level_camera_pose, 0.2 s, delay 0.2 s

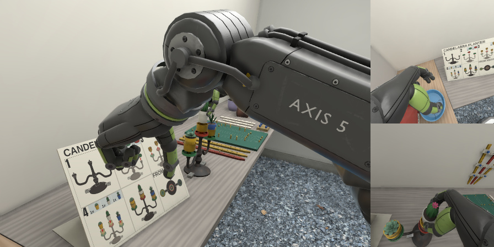R 102 281 1110, -33 91 -24, -60 -1 80, 39, tips 16 18 124, 24 71 125, 6 72 125, -10 43 56, -22 42 51. L -44 185 382, 14 93 35, 93 0 -36, 62, tips 15 -8 124, 24 -86 126, 6 -85 126, -10 -40 66, -22 -39 60. Base. Camera 545, 3 29 96, 100 -9 0
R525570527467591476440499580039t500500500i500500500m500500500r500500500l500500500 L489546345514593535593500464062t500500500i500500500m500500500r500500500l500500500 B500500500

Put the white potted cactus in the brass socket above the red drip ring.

R525571527466591476440499580024t501515498i499493498m500493498 Ll501500499
